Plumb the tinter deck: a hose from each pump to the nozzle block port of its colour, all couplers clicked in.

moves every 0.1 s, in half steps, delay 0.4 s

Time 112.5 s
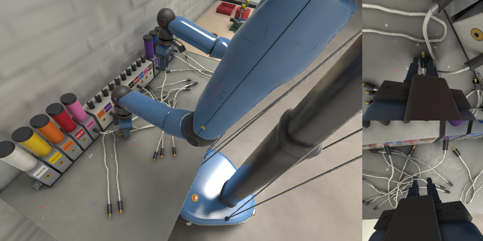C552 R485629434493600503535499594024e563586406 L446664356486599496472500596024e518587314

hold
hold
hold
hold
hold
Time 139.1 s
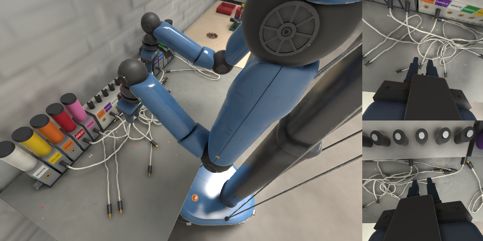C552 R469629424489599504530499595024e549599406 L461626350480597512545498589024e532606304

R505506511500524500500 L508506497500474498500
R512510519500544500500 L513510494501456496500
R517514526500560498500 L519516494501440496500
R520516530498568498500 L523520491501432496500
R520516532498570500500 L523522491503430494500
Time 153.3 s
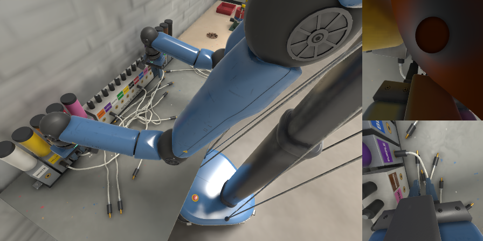C552 R476645438508598518592499461019e548598408 L409651325477597512545500589024e501601308

R500534500 L549484454500428500500
R510522497 L546494452500426500500
R515516494 L547498454500426500500
R513514494 L549500454502426500500
R511514495 L550500451502426500500
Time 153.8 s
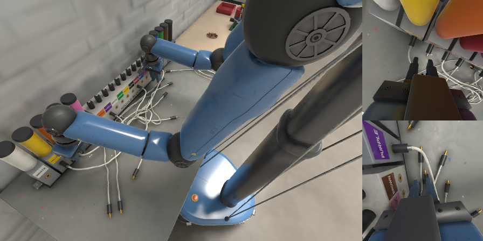C552 R474655439506598517593500464019e547598408 L418641317474597502508500600024e511604306

R507516495500502500500 L550502451500426500500
R504518498500508500500 L549502454500426500500
R506514497498516500500 L547504454500424500500
R508508497500520500500 L546504452500424500500
R508506497502514498500 L551506453500426500500
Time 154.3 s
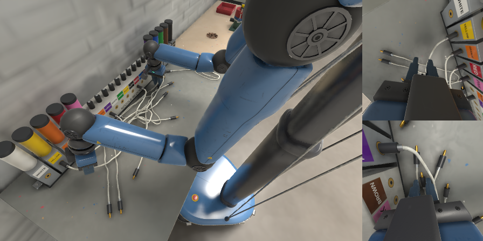C552 R477660438506598517593500464019e551599407 L433641302479597485436498577024e521606305

R503506496504506498500 L551506453500426500500
R501508496508502497500 L549506454500428500500
R501510496509502495500 L547506456498430500500
R501506494507500495500 L536506465498444500500
R499508492505500495500 L523504477500462500500
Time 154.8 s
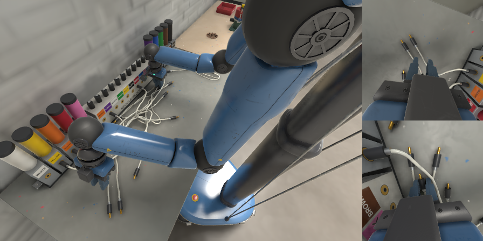C552 R478663438509598517589500454019e550599407 L445642291492597476403498522024e527606304

R499508492504502498500 L512502486500478498500
R499508492502502500481 L505500493500490498500
R501508494500500500500
hold
hold
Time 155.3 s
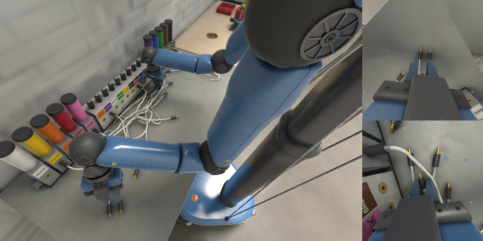C552 R478663437513596524588500453019e548598406 L455643281505597475404498471024e529606303

hold
hold
hold
hold
hold
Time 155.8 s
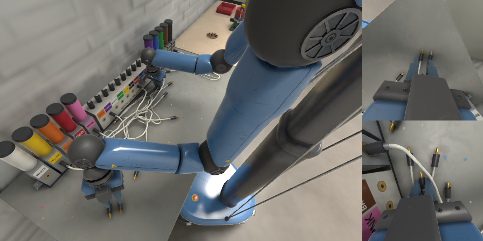C552 R478663437513596525589500454014e548598406 L455643281507597475405498469024e528606303

hold
L498500500
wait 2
R498492496498496502500
R495476495498488502500
R491458491498468500500 L498500500
R488450485498446500500 L498502500
R486462482500434500500 L496508499
R486480482500430500500 L490518497
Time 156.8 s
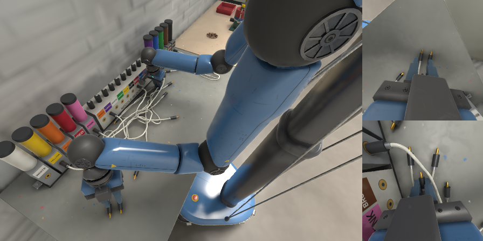C552 R477661436511596524590500457014e549599406 L455643281507597475405498469024e528606303

R484488482500428500500 L477536495
R483490480500428500500 L467552494498500498500
R483492478500428498500 L465562494
R483490480500428498500 L469564494500500498500
R484490482498428500500 L483554496
